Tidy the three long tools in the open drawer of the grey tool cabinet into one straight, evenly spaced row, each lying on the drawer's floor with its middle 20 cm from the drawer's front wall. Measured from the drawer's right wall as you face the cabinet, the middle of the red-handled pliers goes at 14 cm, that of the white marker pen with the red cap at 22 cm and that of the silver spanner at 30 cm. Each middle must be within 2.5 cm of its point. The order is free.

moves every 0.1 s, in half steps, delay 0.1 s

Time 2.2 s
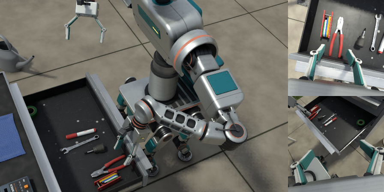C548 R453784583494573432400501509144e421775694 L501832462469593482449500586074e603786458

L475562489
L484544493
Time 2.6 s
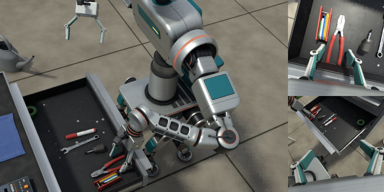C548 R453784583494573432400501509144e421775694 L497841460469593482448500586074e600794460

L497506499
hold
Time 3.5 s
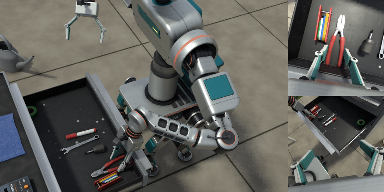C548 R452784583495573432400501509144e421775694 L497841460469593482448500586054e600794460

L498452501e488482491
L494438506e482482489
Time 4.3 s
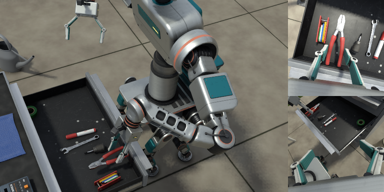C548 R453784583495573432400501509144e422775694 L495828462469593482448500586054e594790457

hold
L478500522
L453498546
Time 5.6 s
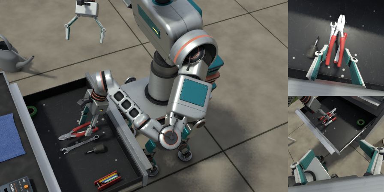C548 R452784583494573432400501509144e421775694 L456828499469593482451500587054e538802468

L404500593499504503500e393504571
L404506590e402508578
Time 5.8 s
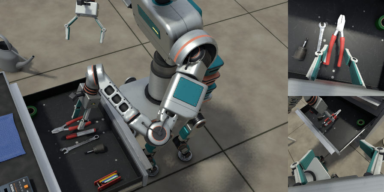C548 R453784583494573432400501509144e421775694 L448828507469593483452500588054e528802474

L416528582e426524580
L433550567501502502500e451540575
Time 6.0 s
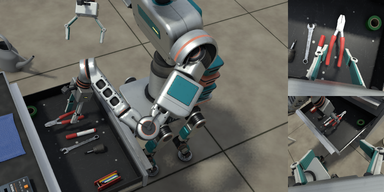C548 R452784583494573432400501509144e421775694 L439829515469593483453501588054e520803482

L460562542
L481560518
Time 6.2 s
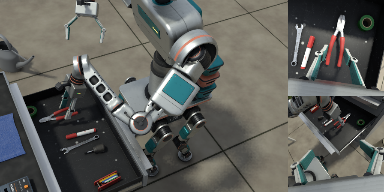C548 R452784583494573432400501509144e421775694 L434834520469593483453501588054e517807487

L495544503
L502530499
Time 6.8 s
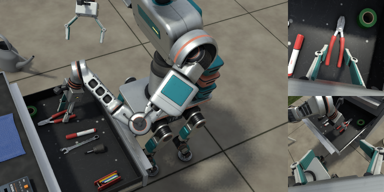C548 R453784583495573432400501509144e421775694 L432841522468593483454500589054e519811489

hold
hold
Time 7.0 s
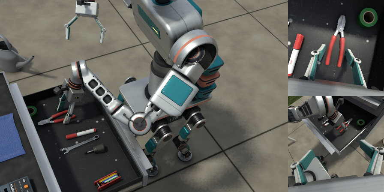C548 R452784583495573432400501509144e421775694 L432842522468593483454500589077e519811489

hold
hold
hold
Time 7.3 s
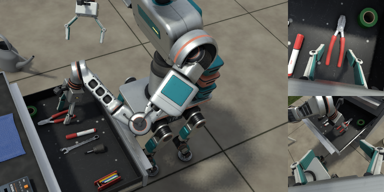C548 R452784583495573432400501509144e421775694 L432842521468593483453500589077e519811489

L501484502
L504466502
L508442502500502500500
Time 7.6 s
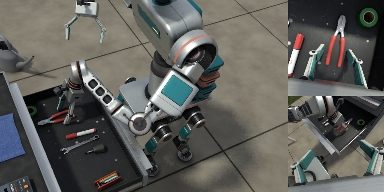C548 R452784583495573432400501509144e421775694 L432841522468593483453500588077e518810489

L517432497500502500490
L536432479498504501500e511462459
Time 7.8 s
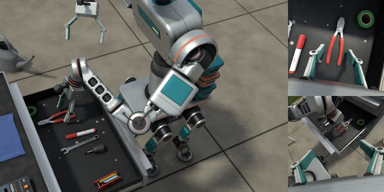C548 R453784583495573432400501509144e421775694 L433835522468593483454500589077e517806487

L557446460498506501480e540474445
L576472440499508503500
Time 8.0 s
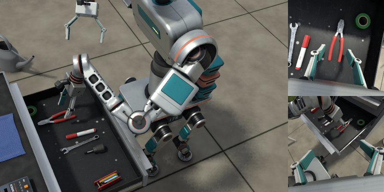C548 R452784583495573432400501509144e421775694 L437829520467593483455500589063e520804482

L583494428499508503490
L586510425498510501500
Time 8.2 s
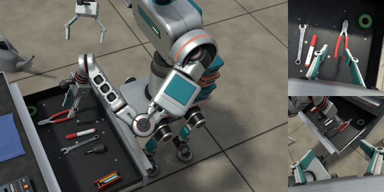C548 R453784583495573432400501509144e421775694 L443827515465592484457500590053e527804476

L582514427498508501494e605522450
L572512437498508501500
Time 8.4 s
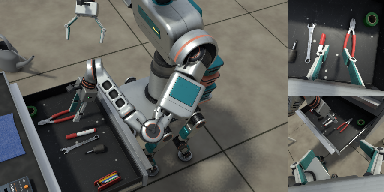C548 R452784583495573432400501509144e421775694 L451828508464592484460500592044e537806471

L557512451498506501500
L536506470
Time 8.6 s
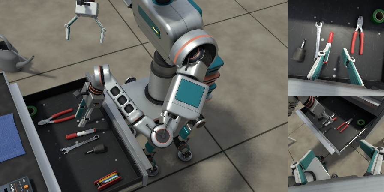C548 R453784583495573432400501509144e421775694 L457829503462592485462500593042e545807469

hold
hold
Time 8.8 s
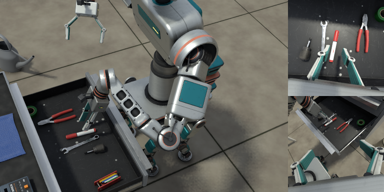C548 R453784583495573432400501509144e421775694 L460829500462591485463500593042e547808468

hold
hold
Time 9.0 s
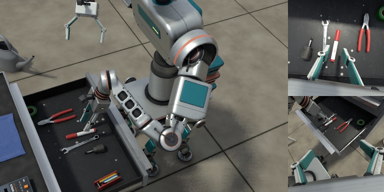C548 R452784583495573432400501509144e421775694 L460829500462591485463500593042e547807468

L492528493
L482552489500502500500
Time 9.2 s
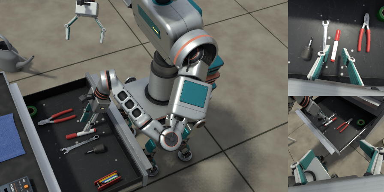C548 R453784583495573432400501509144e421775694 L460830500462591485463500593042e547808468

L480564489e514554531
L481554490
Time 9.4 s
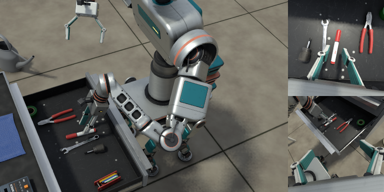C548 R452784583495573432400501509144e421775694 L458836499463592486464500593042e549813471

L486538492
L491524496
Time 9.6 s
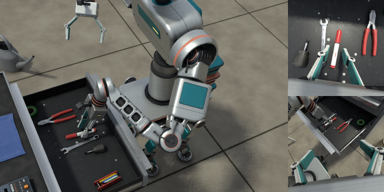C548 R452784583494573432400501509144e421775694 L457840498463592486464500593042e549816473

L495512499
hold
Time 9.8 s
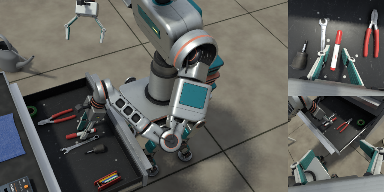C548 R452784583494573432400501509144e421775694 L456841498463592485464500593042e549817473

hold
L500500500500500500460
L500500500500500500460
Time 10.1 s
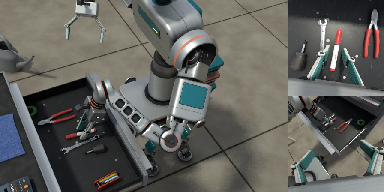C548 R453784583495573432400501509144e421775694 L456842498462591485464500593042e549817473

L500500500500500500460
hold
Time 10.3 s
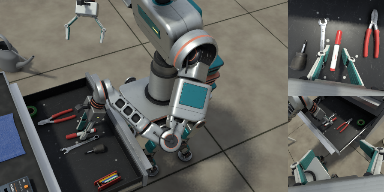C548 R452784583495573432400501509144e421775694 L456842498462592485464500593035e549817473

L500500500500500500476
hold
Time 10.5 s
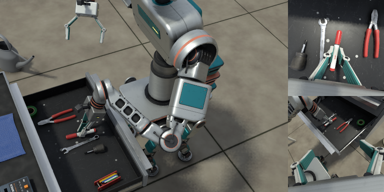C548 R452784583495573432400501509144e421775694 L456842498462591485464500593016e549817473

L500498500
L500488500
L499474498
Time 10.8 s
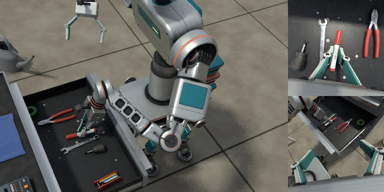C548 R452784583495573432400501509144e421775694 L456841498462592485464500593016e549816473

L496458500
L494446501
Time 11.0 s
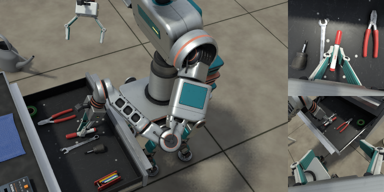C548 R452784583495573432400501509144e421775694 L456839498462591485464500593016e548814472

L488446503
L483452503
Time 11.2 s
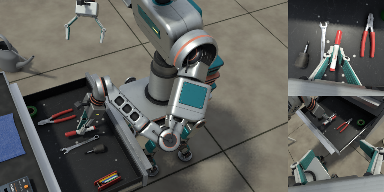C548 R452784583495573432400501509144e421775694 L455834498462591485464500593016e545811471

L485470502e475484501
Le488496503
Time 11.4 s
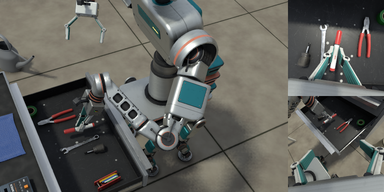C548 R453784583494573432400501509144e421775694 L454830498462591485464500593016e543808470

hold
hold
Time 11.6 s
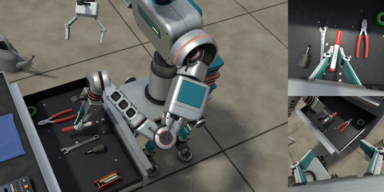C548 R453784583495573432400501509144e421775694 L453829498463592485464500593016e542809471

hold
L467502507500494500500
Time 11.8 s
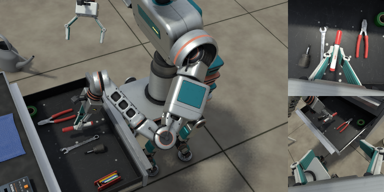C548 R452784583495573432400501509144e421775694 L453829498462592485464500593016e542809471

L434504510500490500500
L405522516500484500500
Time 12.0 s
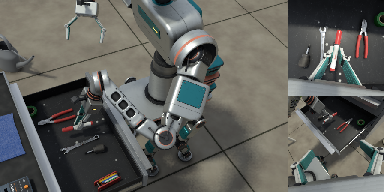C548 R453784583494573432400501509144e421775694 L450829499463592485462500593016e538808473

L402540515498482501500
L431556512
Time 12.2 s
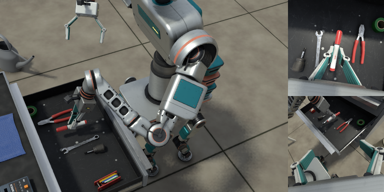C548 R452784583494573432400501509144e421775694 L442831500465592483458500591016e530809478

L465556507e490536538
L490546503
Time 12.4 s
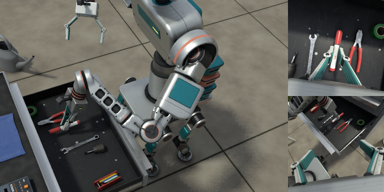C548 R452784583494573432400501509144e421775694 L436836501465592481454501589016e528812481

L498530501
L500516500
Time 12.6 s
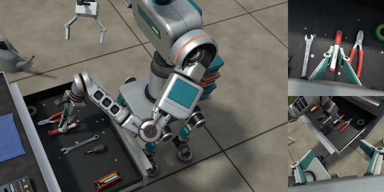C548 R453784583494573432400501509144e421775694 L435840501465592481454501589016e529814483

L500508500500500500523
hold
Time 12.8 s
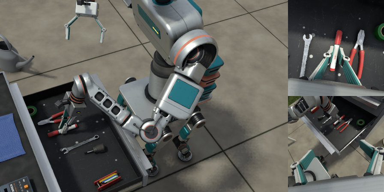C548 R452784583494573432400501509144e421775694 L435841501464591481454500589016e530815483

L500500500
hold
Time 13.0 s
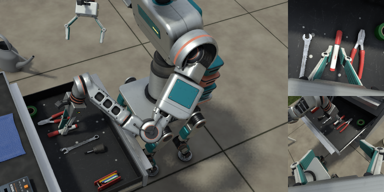C548 R453784583495573432400501509144e421775694 L435842501464591481454500589039e530815483

hold
hold
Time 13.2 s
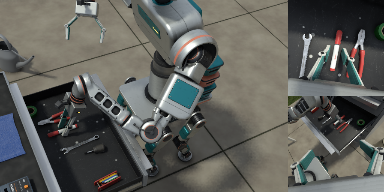C548 R452784583495573432400501509144e421775694 L435842501464591481454501589039e530815483

L503484501
L505464501
L512440500501498502500
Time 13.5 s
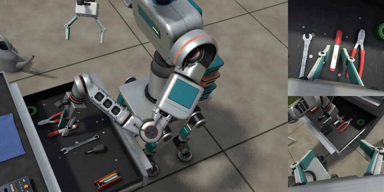C548 R452784583495573432400501509144e421775694 L435840501464591481454501589039e529813482

L523430496
L550438478502494499500
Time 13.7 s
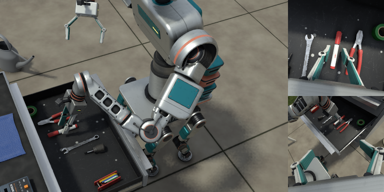C548 R452784583495573432400501509144e421775694 L436835501464591481454500589039e529810480

L575458458501492497500
L592486444501492497500e578488443
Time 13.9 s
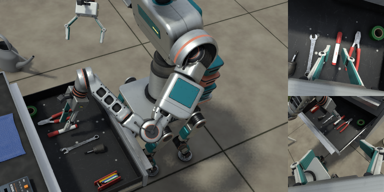C548 R452784583495573432400501509144e421775694 L441829499464591481452500588039e532807475

L597506439499492498500e594502450
L586516445501492497500e589506462
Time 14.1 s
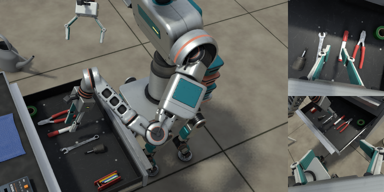C548 R453784583495573432400501509144e421775694 L449828494464591480450500587039e540807471

L569514455
L542508473501496497500
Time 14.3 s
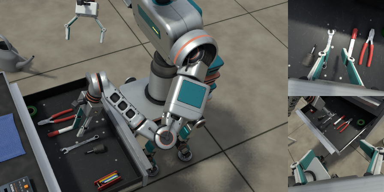C548 R452784583495573432400501509144e421775694 L456829490465591479448500585039e547808468

L520504486
L505502497500498500500
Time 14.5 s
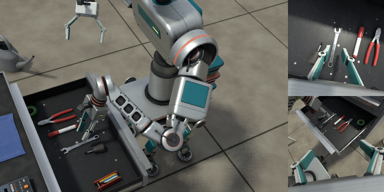C548 R453784583495573432400501509144e421775694 L460830487465591479447500585039e550807467

hold
hold
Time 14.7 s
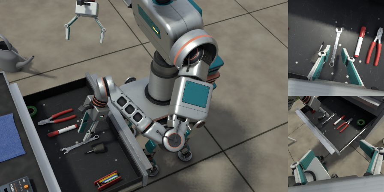C548 R452784583495573432400501509144e421775694 L460830487466591479447500585039e550808467

L489526493500502500500
L480552486500504500500
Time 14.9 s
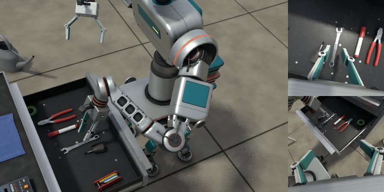C548 R453784583495573432400501509144e421775694 L460830487465591479447500585039e550808467

L477564484500504500500
L479554487
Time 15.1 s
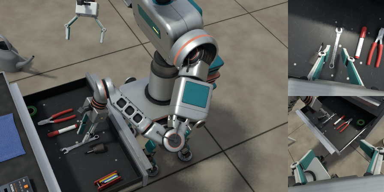C548 R452784583495573432400501509144e421775694 L458835486466592479448500585039e551812470

L485538490
L490526494
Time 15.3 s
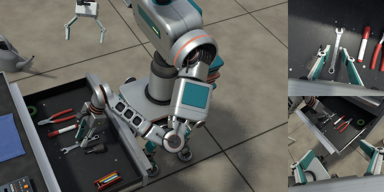C548 R452784583495573432400501509144e421775694 L456840485465592480449500586039e551814471

hold
hold
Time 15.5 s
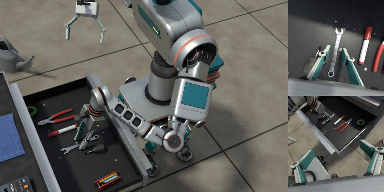C548 R452784583494573432400501509144e421775694 L456842484465591479449500586039e551815472

hold
L500500500500500500461
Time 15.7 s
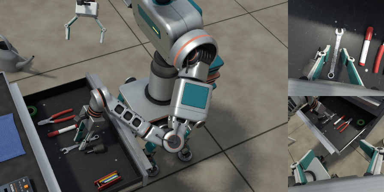C548 R453784583495573432400501509144e421775694 L455842484465591479449500586039e552815472

hold
hold
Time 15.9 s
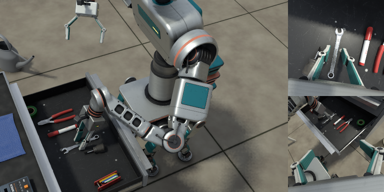C548 R452784583495573432400501509144e421775694 L455842484465591479449500586035e552815472

hold
hold
